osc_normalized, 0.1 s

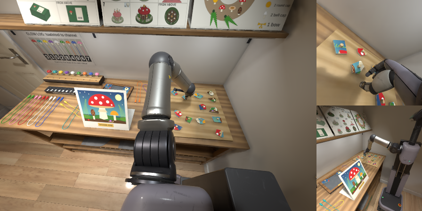R -118 -644 76, 0 1 -100, -45 -89 -1, 9, tips 13 24 105, 13 55 105, 5 36 62, -8 34 55. Base. Head -85 52. Camera 55 -78 682, 5 -61 -79, -100 -9 0

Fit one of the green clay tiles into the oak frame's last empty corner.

[0.000, 0.019, -0.007, 0.001, -0.001, 0.007, 0.77, 0.000, 0.000, 0.000, 0.000, 0.000, 0.000, 0.000, 0.000, 0.000, 0.000, 0.000, 0.000, 0.000, 0.000, 0.000, 0.000, 0.000]
